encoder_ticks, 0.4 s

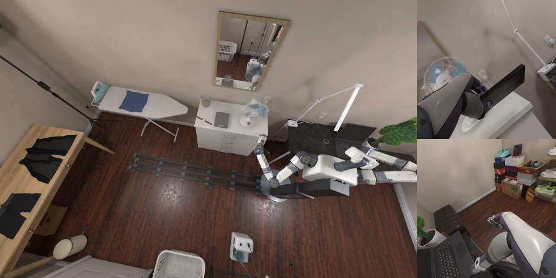R joints -16 130 15 143 83 -100 -145, 364 -424 382, 60 -41 -69, -66 -74 -13, 96, tips 15 -12 123, 21 106 124, 4 106 125, -13 107 122, -28 104 102. L joints -50 17 70 118 121 -51 -66, 257 539 255, 69 -4 -72, -72 5 -69, 5, tips 16 -38 122, 19 -59 125, 4 -58 125, -13 -55 121, -28 -57 109. Torso joints 697. Base. Camera -556 912 1645, 38 12 -92, 36 -93 3
1865,3528,2221,3678,2988,910,396,96,15,-12,123,21,106,124,4,106,125,-13,107,122,-28,104,102,1477,2239,2849,3389,3421,1472,1297,5,16,-38,122,19,-59,125,4,-58,125,-13,-55,121,-28,-57,109,697,0,0,2048

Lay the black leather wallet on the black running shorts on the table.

1866,3529,2223,3681,2990,910,398,96,15,-12,123,21,106,124,4,106,125,-13,107,122,-28,104,102,1477,2240,2849,3386,3422,1471,1296,0,16,-58,115,20,-42,118,5,-51,121,-12,-52,119,-28,-57,109,697,-1,4,2067
